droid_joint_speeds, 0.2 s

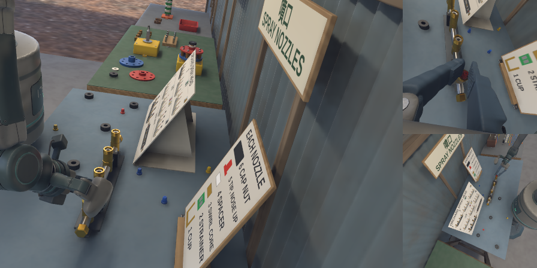R joints 73 64 97 48 61 9, 316 -379 937, 51 57 -65, 80 -58 12, 12. Torso joints 373. Base. Camera 317 -1025 1460, 29 83 -48, 96 -24 16

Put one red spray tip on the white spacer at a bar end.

[0.00, 0.00, 0.00, 0.00, 0.00, 0.00, 0.73, 0.000, 0.000, 0.000, 0.00]
